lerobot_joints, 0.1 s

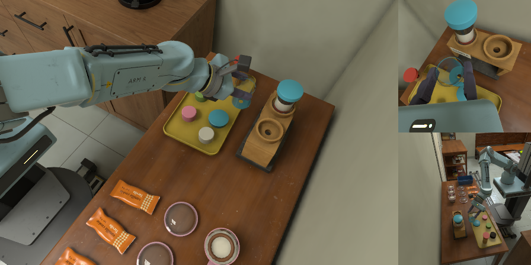R joints -16 57 48 89 -140 44 -87, 612 493 160, 71 48 -51, 57 -82 2, 49. Torso joints 499. Camera 705 91 661, -23 44 -87, 86 51 3
{"j1.pos": -16.0, "j2.pos": 56.8, "j3.pos": 48.4, "j4.pos": 88.6, "j5.pos": -140.3, "j6.pos": 44.0, "j7.pos": -87.5, "grip.pos": 68, "t1.pos": 499.0}

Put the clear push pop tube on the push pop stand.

{"j1.pos": -15.5, "j2.pos": 52.9, "j3.pos": 46.3, "j4.pos": 89.4, "j5.pos": -135.7, "j6.pos": 48.5, "j7.pos": -87.7, "grip.pos": 62, "t1.pos": 499.0}
